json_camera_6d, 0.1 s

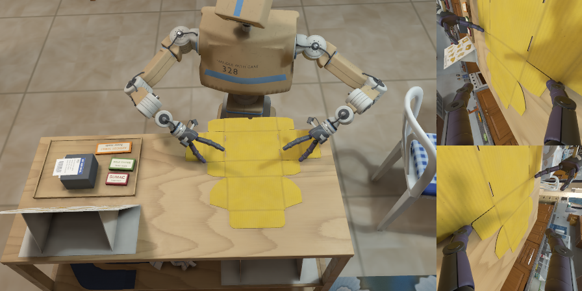R -24 36 1518, 78 58 23, 49 -34 -80, 126, tips 0 -76 145, 0 74 147. L 295 31 1507, -74 61 28, 55 32 77, 126, tips 0 75 145, 0 -74 147. Base. Camera 2163, -4 -59 -81
{"right": {"position": [-0.024, 0.036, 1.518], "rotation": [0.387, -0.743, 0.546, 0.490, -0.336, -0.804], "gripper": 0.126, "thumb": [0.000, -0.076, 0.145], "index": [0.000, 0.074, 0.147]}, "left": {"position": [0.295, 0.031, 1.507], "rotation": [-0.377, -0.728, 0.573, 0.553, 0.319, 0.770], "gripper": 0.126, "thumb": [0.000, 0.075, 0.145], "index": [0.000, -0.074, 0.147]}, "base": [0.000, 0.000, 0.000]}

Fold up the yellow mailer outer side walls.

{"right": {"position": [-0.025, 0.013, 1.532], "rotation": [0.357, -0.764, 0.537, 0.481, -0.343, -0.807], "gripper": 0.126, "thumb": [0.000, -0.088, 0.139], "index": [0.000, 0.074, 0.147]}, "left": {"position": [0.298, 0.002, 1.521], "rotation": [-0.374, -0.736, 0.564, 0.544, 0.318, 0.776], "gripper": 0.126, "thumb": [0.000, 0.083, 0.141], "index": [0.000, -0.074, 0.147]}, "base": [0.000, 0.000, 0.000]}
